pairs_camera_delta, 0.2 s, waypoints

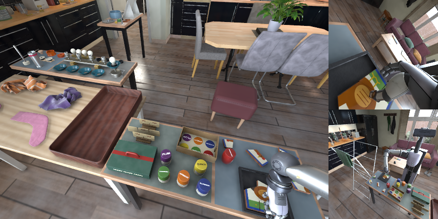R 375 349 525, 1 60 80, -8 80 -60, 49, tips 13 8 105, 20 70 105, 5 70 105, -8 34 55. Base. Camera 1501, 0 -70 -71

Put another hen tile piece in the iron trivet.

position x=+0 y=-7 z=-6 rotation rx=-3.0 ry=-0.4 rz=+0.4 grip=+1 thumb thumb_x=+0 thumb_y=+0 thumb_z=+0 index index_x=+0 index_y=+0 index_z=+0 middle middle_x=+0 middle_y=+0 middle_z=+0 ring ring_x=+0 ring_y=+0 ring_z=+0
